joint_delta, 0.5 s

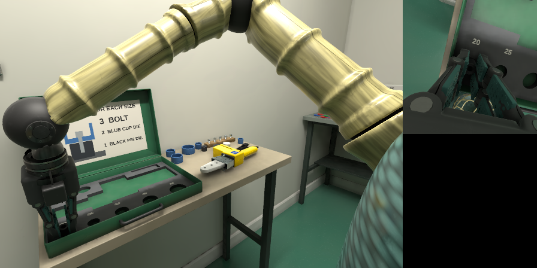R joints 133 10 54 106 -63 -59 92, 667 104 842, 18 -4 -98, -25 -97 -1, 15. Torso joints 406. Base. Camera 202 214 1142, 59 -76 -28, -79 -61 -2

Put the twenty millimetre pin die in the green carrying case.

R450527528455571452428485 B500500500
